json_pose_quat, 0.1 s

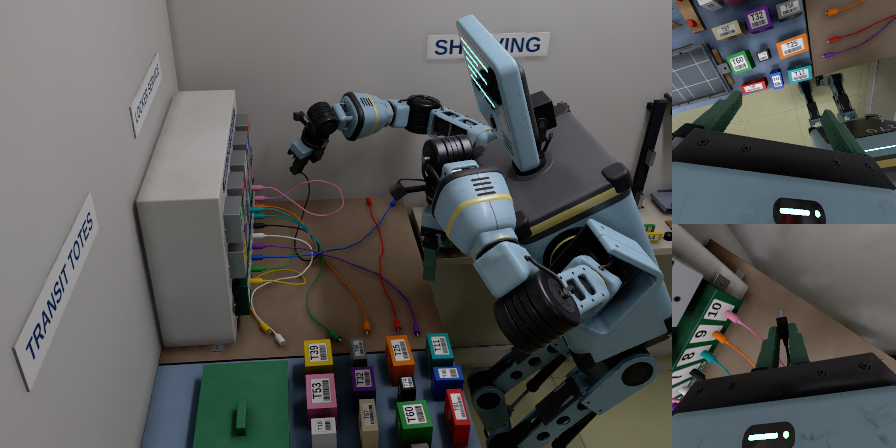R 607 -507 157, 35 -33 -87, -70 -71 -1, 14. L 356 214 334, 0 -1 -100, -48 -88 1, 110. Base. Camera 626 1227 1056, -6 -84 -53, -100 8 -1
{"right": {"position": [0.607, -0.507, 0.157], "rotation": [0.091, 0.895, -0.369, 0.233], "gripper": 0.014}, "left": {"position": [0.356, 0.214, 0.334], "rotation": [0.003, 0.969, -0.247, 0.000], "gripper": 0.110}, "base": [0.000, 0.000, 0.000]}

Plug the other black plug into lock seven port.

{"right": {"position": [0.609, -0.499, 0.175], "rotation": [0.072, 0.921, -0.298, 0.240], "gripper": 0.000}, "left": {"rotation": [0.002, 0.969, -0.246, 0.000]}}
